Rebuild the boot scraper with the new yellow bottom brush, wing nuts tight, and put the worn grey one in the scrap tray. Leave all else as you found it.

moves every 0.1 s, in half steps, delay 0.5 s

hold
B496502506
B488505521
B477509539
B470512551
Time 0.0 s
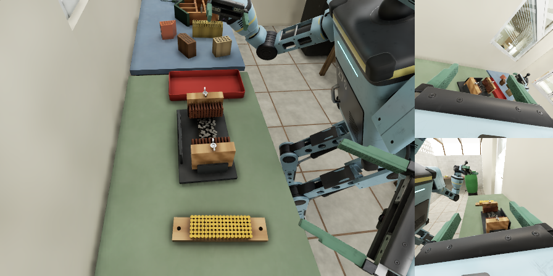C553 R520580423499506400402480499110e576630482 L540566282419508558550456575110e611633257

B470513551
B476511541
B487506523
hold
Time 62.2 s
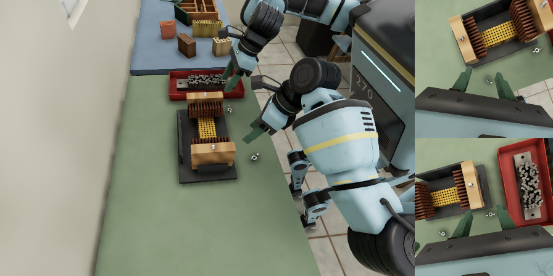C553 R521616391464593495488501599053e558574468 L535616342463593508549512586052e576590267

R506570500502500479500 L508576500491524476500
R504552499502500485500 L505566496492520481500
R504534499501500489500 L503550497494516487500
R502516501 L502528499496508493500
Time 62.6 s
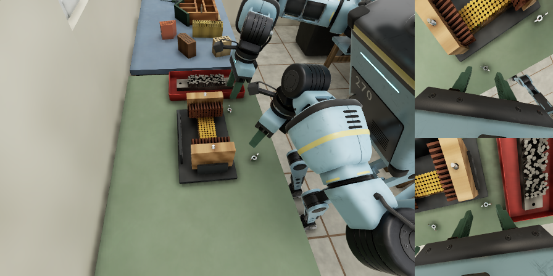C553 R526626393484599498488500599053e557578468 L542625343482598506567508574052e575589268

hold
R500500500 L500500500500500500500
hold
hold
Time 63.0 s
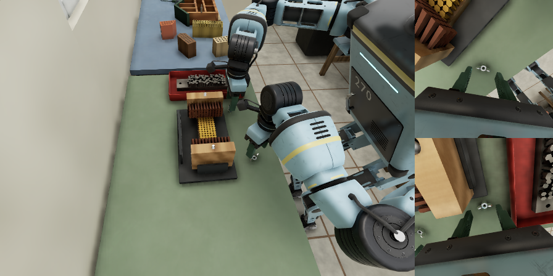C553 R528640393499600499488501599053e557587466 L544641343500600501580500560052e574596272

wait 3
R498514501 L501512496
R499528502500498500500 L500526494500502500500
R499534502 L501532496
R498528501 L499528498
R500518500 L500518500
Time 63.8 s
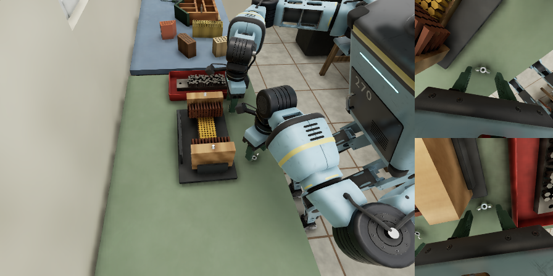C553 R528641393499600499488501599053e557587466 L544642343501600500580499559052e574597272

hold
R500500500
R500500500500500500481 L500500500500500500481
hold
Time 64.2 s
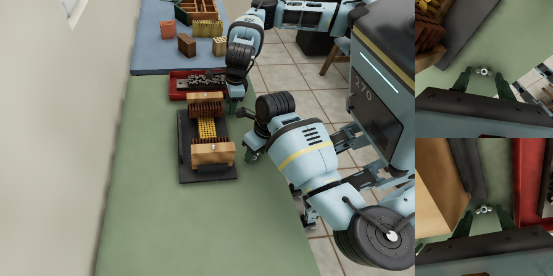C553 R527646393499600499488501599053e557589466 L544646342501600500581499559052e575599271

hold
hold
hold
R500500500500500500494 L500500500500500500494
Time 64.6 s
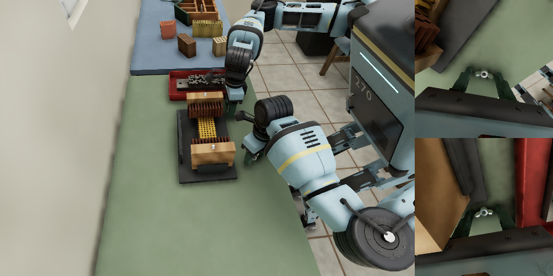C553 R527648393499600499488501599053e557591466 L544648342501600501581499559052e576600271

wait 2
R500488500 L500480500500496500500
R500476500 L500456500500490500500
R500458500 L501432502500480500500e490462501
R502446499 L502416501499470498500e487436500
R500434500 L500408500499466498500e489416497
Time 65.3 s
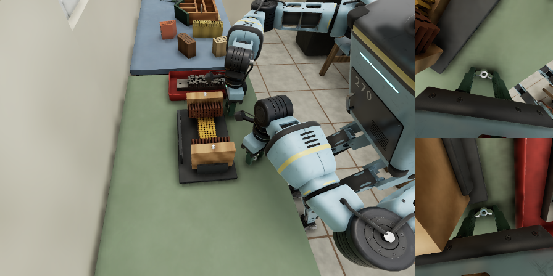C553 R527648393499600499488501599039e557591466 L544648342501600501581499559039e576600271

R500428500 L496412499500466500500e494418495
R500428500 L489422497500466500500e498430499
R498426499 L479430494500464500500e499432504
R490430495 L469446493500466500500e498450509
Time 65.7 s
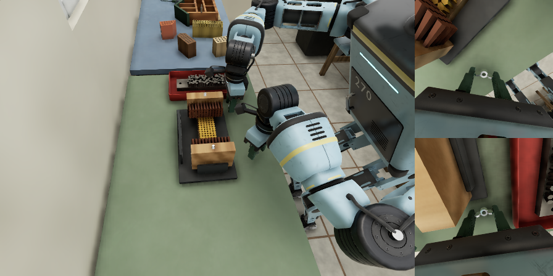C553 R527641393499600499488501599039e557588466 L544638342501600501574499567039e574596271

R481430491 L460458491500466500500
R467444487 L450474488500466500500
R453454481500502500500 L444480485500466500500
R443476475 L437490483500466500500
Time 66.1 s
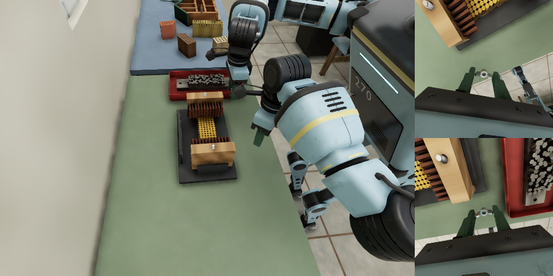C553 R527626393499600499488500599039e556581465 L543620341501600500554499584039e573579271

R438490473 L430496481501466502500
R438498474 L426498482501464502500
R446500479 L428500482498466501500
R460502485 L439500485498472501500
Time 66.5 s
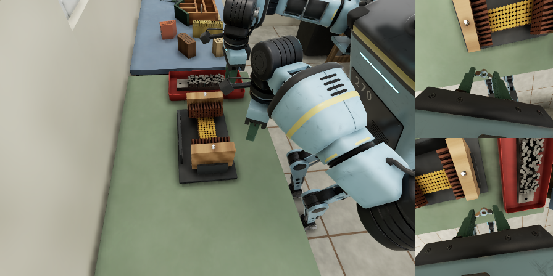C553 R522612391500600500488500599039e555574461 L533611339501600500530499595039e572571274

R474502491 L457500490499480502500
R488500495 L477500494501488502500
hold
hold
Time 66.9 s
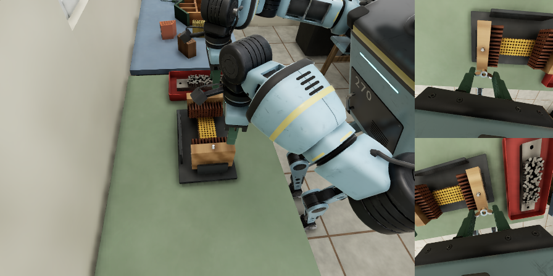C553 R509610385500600500489500599039e552571449 L518610335502600501504499600039e570570279

hold
hold
L500500500
hold
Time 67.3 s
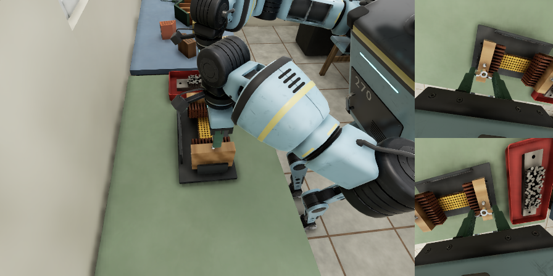C553 R504610384499600500489500599039e551570443 L510611333502600501491500600039e568569285

hold
R498512499 L498512501
R496522499 L496522501
R493526498 L496528501
R496524499 L496524501
R498520499 L498518501
R500514500 L498514501
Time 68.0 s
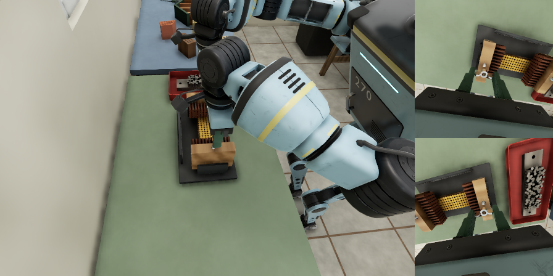C553 R504610383499600500489500599039e551570443 L510611333501600501491500600039e568569285

R500512500 L499512498
R500512500 L500512500
hold
hold
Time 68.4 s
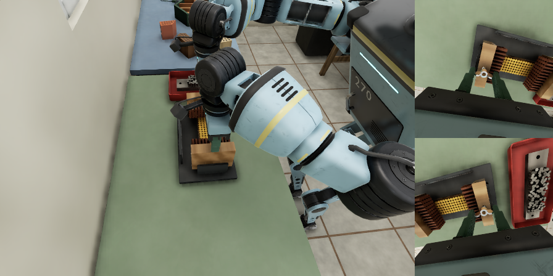C553 R503616383499600500489500599039e551573443 L509616334502600501491500600039e568572285

hold
R500502500500500500510 L498500501501500502510
R500502500500500500509 L498500501501500502509
hold
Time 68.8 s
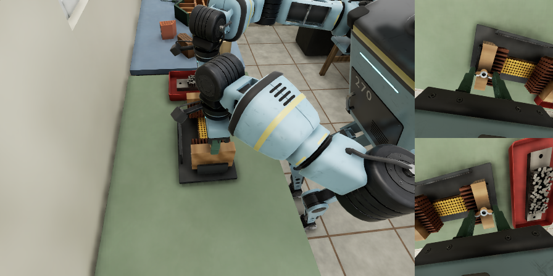C553 R503618383499600500489500599039e551574443 L509619334502600500491500600039e568573284

hold
R506498500 L508498500
R520496503 L521496502
R528494504 L528494502
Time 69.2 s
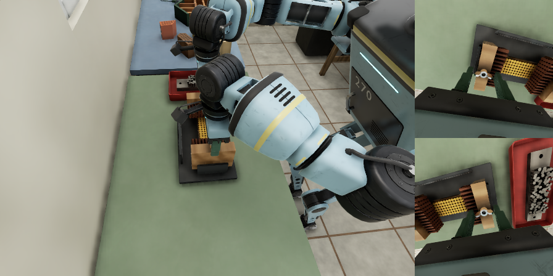C553 R503618383499600500489500599049e551575443 L509619334501600501491500600049e568573284

R532494503 L530494504
R523496501 L521496502
R511498501 L511498501
hold
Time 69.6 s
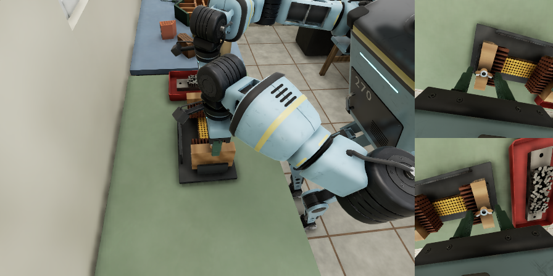C553 R504618383499600500489500599048e551575444 L510619334501600501491499600048e568573284

hold
R500500500500500500460 L500500500499500498460
R500500500500500500460 L500500500499500498460
R500500500500500500460 L500500500500500500460
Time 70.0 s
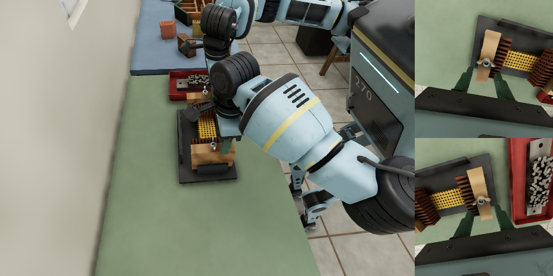C553 R510617384499600500489500599048e552575448 L516618334501600501491499600048e569573280

hold
hold
hold
R498500494500498500500 L498500494500498500500
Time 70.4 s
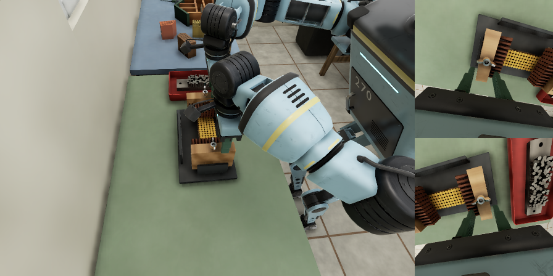C553 R510617384499600500489500599034e552575448 L516618334501600500491500600034e569573280

R497500482500492500500 L497500482498492501500
R490500472500486500500 L490500472498486501500
R477500465500486500500 L477500465500486500500
R465502473500486500500 L464500471500486500500
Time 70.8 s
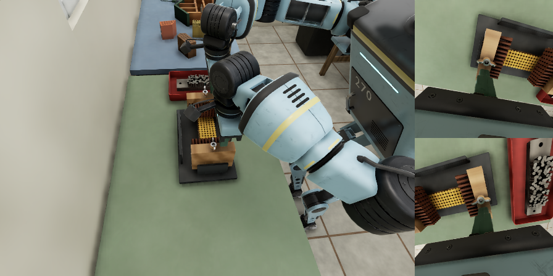C553 R510617384499600500489500599000e552575448 L516618334501600501491500600000e569573280

R457502488500486500500 L456500486500486500500
R454502507498486501500 L454500505500484500500
R457502525498486501500 L459502525501486502500
R472500540501486502500 L475500541501486502500
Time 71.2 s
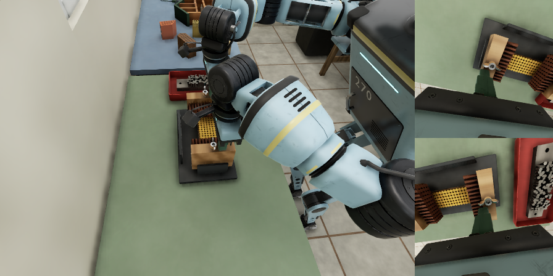C553 R508617380499600500482500598000e551574445 L514618330501600500484500599000e570573278

R489500549501486502500 L489500549498486501500
R508500548500484500500 L508500548498486501500
R528500540500484500500 L526502540501486502500
R540500524501486502500 L540502524502486501500
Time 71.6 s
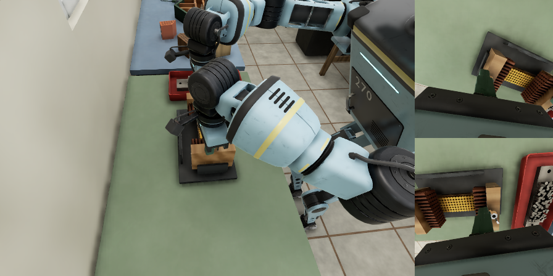C553 R499617378500600499471501596000e551574436 L505618328502600500473500596000e568573283

R548500507500486500500 L548500507502486499500
R546500486501486498500 L545500489499486498500
R537500468502486499500e501494496 L537500470500484500500
R522500454500484500500 L520502456500484500500
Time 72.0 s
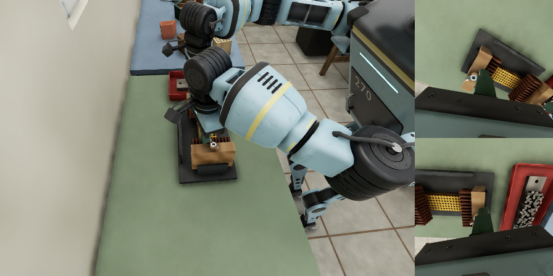C553 R498617388499600499461500592000e551574442 L504618338501600500463501593000e566572292

R506500448499484498500 L504500449499486498500
R484500455499486498500 L484500453499486498500
R465500467500486500500 L466500464500486500500
R455500482498486501500 L457500481500486500500
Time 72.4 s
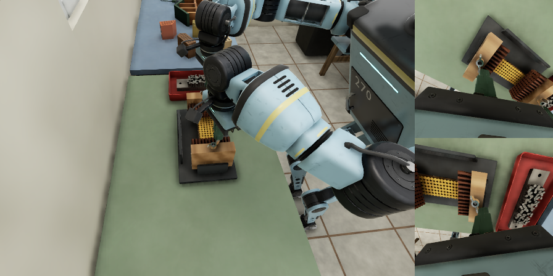C553 R507617388499600500451500587000e552575451 L513618338500600500453500588000e567573285

R452500502498486501500 L452500500500486500500
R459502523500486500500 L458500521500486500500
R470502538501486502500 L470500538498486501500
R485500546501486502500 L485500546499484502500
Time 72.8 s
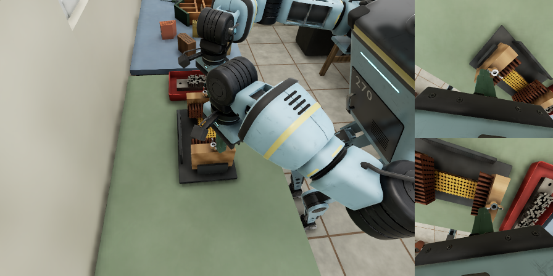C553 R507617379500600500442500581000e551574443 L513618329501600500444500583000e570573278

R502500549500486500500 L504500549501484502500
R523500541500486500500 L523500541500486500500
R540500528500486500500 L538500528500486500500
R547500511500486500500 L546500514500486500500
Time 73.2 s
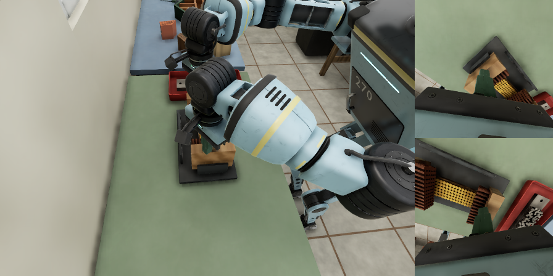C553 R498617379500600500433500574000e551573435 L504618330502600500435501576000e567573285

R547500490500484500500 L547500490500486500500e513496452
R537500470500484500500 L540502472502486499500
R527500457499486498500 L527502459502486499500
R515500460499490498500 L514500463499488498500
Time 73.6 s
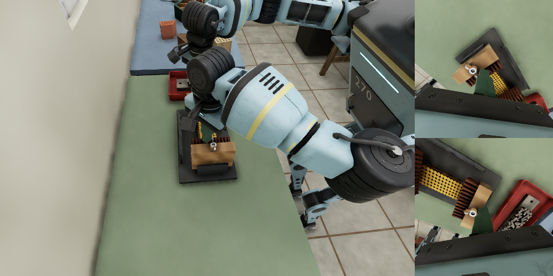C553 R500618388499600500426500567000e551574444 L506618339501600500427501568000e566572292

R506500479500494500500 L504500478
R501500496500498500500
hold
hold
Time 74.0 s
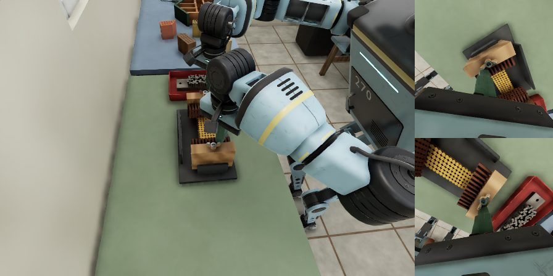C553 R508618386499600500419499558000e552574450 L515618336500600500420500560000e568572283

R486500481500494500500 L489500483500494500500
R474500468500488500500 L476500468500488500500
R462500470500486500500 L459500468500486500500
R456502484500486500500 L453500483500486500500
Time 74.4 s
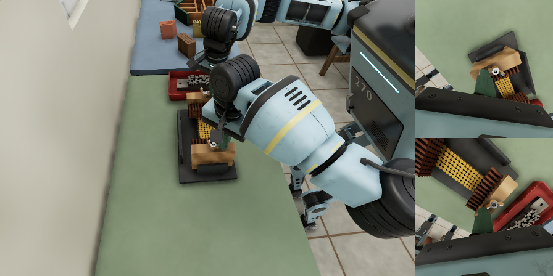C553 R510618382499600499417500555000e551574447 L516618332501600500418501557000e570573278

R455502509500486500500 L454500507500484500500
R458502527499486502500 L459500525499484502500
R470500540499486502500 L472500540499486502500
R491500547500484500500 L491500548500486500500
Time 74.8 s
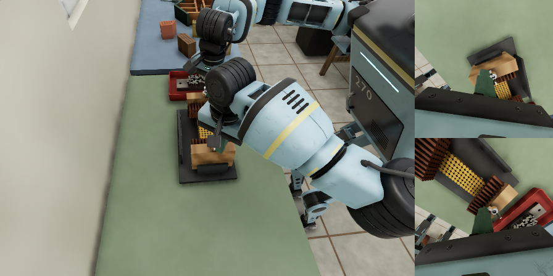C553 R506618378499600500414500550000e551574442 L512618329501600500415501552000e570573278

R512500547500484500500 L512500547500486500500
R529500541501486502500 L526500540501486502500
R541500525502486501500 L541502525501486502500
R547500505502486499500 L548502507500486500500
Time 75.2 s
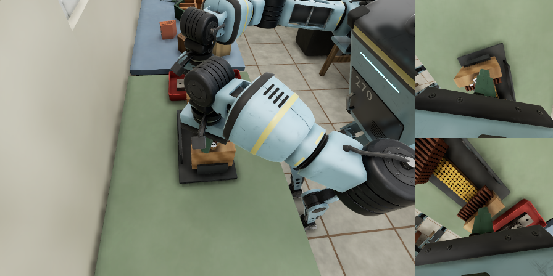C553 R497618380499600499409500541000e551573436 L503618330501600500409501542000e567572286

R545500483500486500500 L545502484502486499500
R537500468499486498500 L539500470501486498500
R519500457499486498500 L520500456499484498500
R502500449500484500500 L500500450499484498500
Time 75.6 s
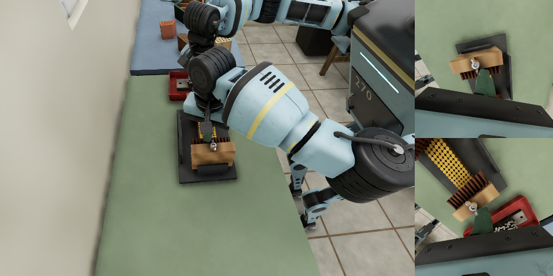C553 R501618389499600499405499530000e551574446 L506618339501600500405501532000e566572292

R483500455500484500500 L480500454500486500500
R466500464500486500500 L466500462500486500500
R456502484500486500500 L456500484500486500500
R453502503498486501500 L451500504498486501500
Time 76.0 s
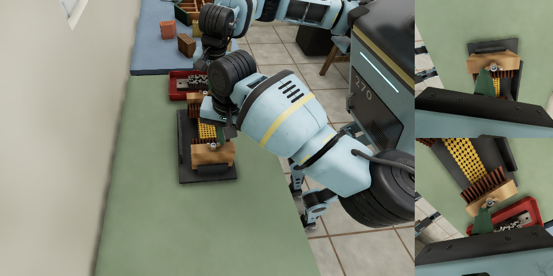C553 R509618385499600500402499520000e552575450 L515619336501600500403501522000e568573282

R457502523498486501500 L456500521498484501500
R470500538500486500500 L469500536500484500500
R489500547500486500500 L489500547501486502500
R506500548501486502500 L506500548499486502500
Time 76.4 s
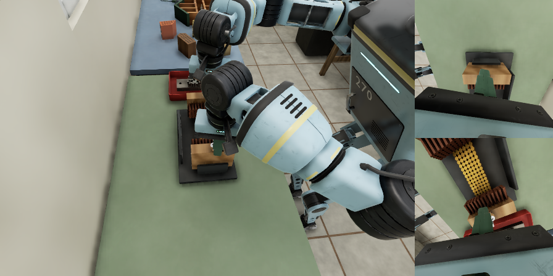C553 R505618377499600500400499509000e551574440 L511619327501600501401501511000e570573278

R523500541501486502500 L525500543501486502500
R538500528500486500500 L540500530500488500500
R546500507 L548502507500492500500
R549500490 L548502492
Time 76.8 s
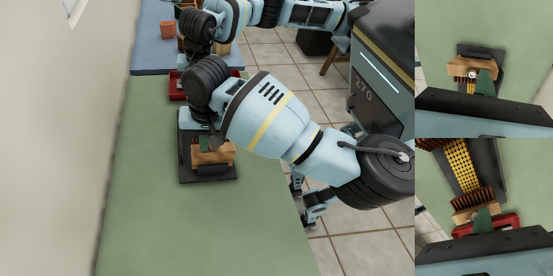C553 R497618382500600500400500498000e551574437 L503619332502600500400502500000e566572289

R540500472 L538500472
R523500458 L524500460
R508500456 L508500456
R499498461500498500510 L497498461501500498510
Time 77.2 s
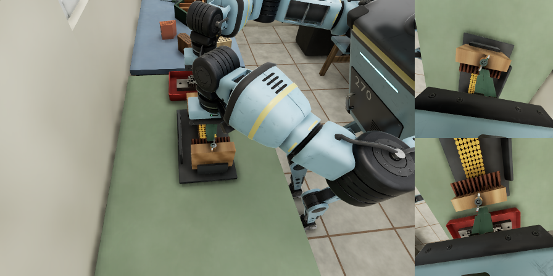C553 R502618390499600499401499488000e552574448 L508619340501600500400500490000e566572290

R496486478500498500507 L496486480499500498507
R496474499500500500513 L498476499500500500514
R489476512 L489476512
R479484514498500501522 L479484513500500500524
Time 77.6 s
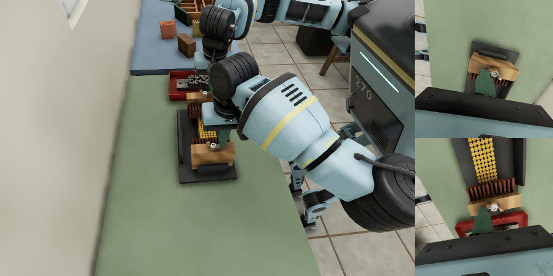C553 R509618384499600500401499488000e552575449 L515619334500600500401500490000e569573280

R473492514 L473494514
R474498512 L474498512
R485500506 L485500506
R494500502
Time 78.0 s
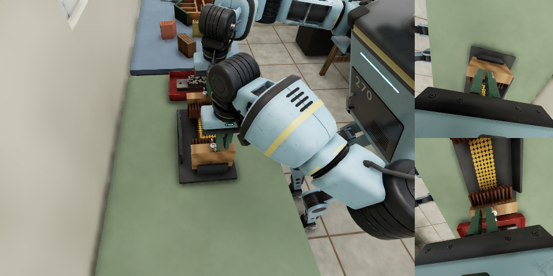C553 R508615380499600500401499487010e551573444 L514615331501600501401501490015e570572278

L500500500
hold
hold
hold
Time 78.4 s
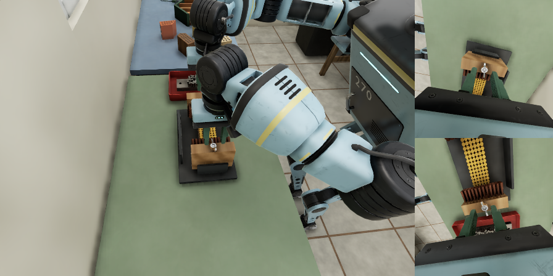C553 R503613383499600499401499487032e551572443 L509614333501600500401501490032e568571284

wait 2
R502514501502500499497 L500514500500500500497
R502526501502500499497 L500526500500500500497
R500530500 L500532500
R500526500 L500526500
R501516502 L500516500
hold
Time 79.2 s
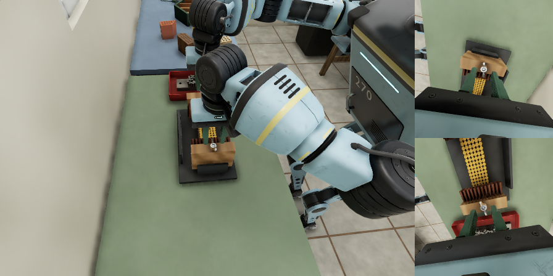C553 R503613383499600499401499487032e551572443 L509614334501600500401501490032e568571285

hold
R499500498500500500471 L500500500500500500471
hold
R500500500
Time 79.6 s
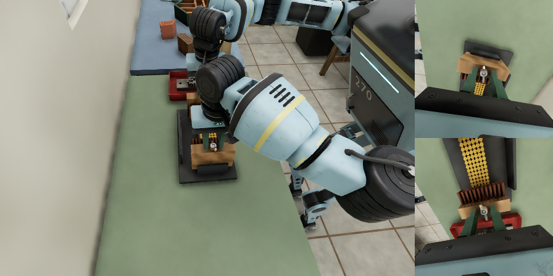C553 R503619383499600500401499487029e551575444 L509620334501600500401501490029e568574284

hold
R501500502500506500500 L499500498498504501500
R500500500500530500500 L499500498498530501500
R500500500500558500500 L499500498500556500500
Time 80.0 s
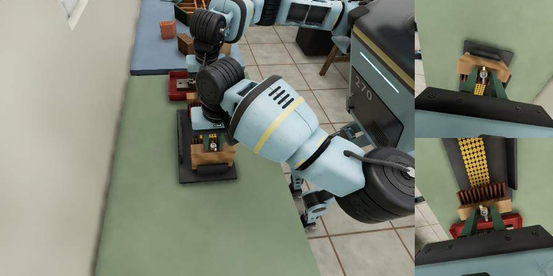C553 R503620383499600500401499487027e551575444 L509621334501600500401501490020e568574284

R500500500500570500500 L498500501500570500500
R500500500500572500500 L498500501500572500500
R500500500500572500500 L498500501500572500500
R500500500500572500500e500492500 L500500500500572500500
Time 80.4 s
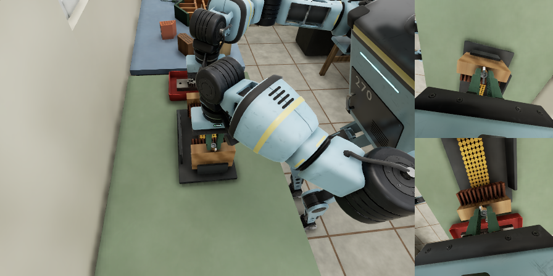C553 R503620383499600500401499489015e551575444 L509621334501600500400501491014e568574284

R500500500500572500500 L500500500500572500500
R500500500500572500500 L500500500500572500500
R500500500500566500500 L500500500500566500500
R500500500500556500500 L500500500500558500500
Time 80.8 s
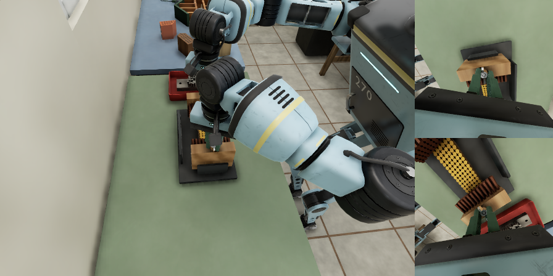C553 R503620383499600500407499536014e551575444 L509621333501600500407501537014e568574284

R500500500500542500500 L500500500500542500500
R500500500500530500500 L500500500500530500500
R501500502500518500500 L500500500500518500500
R501500502500510500500
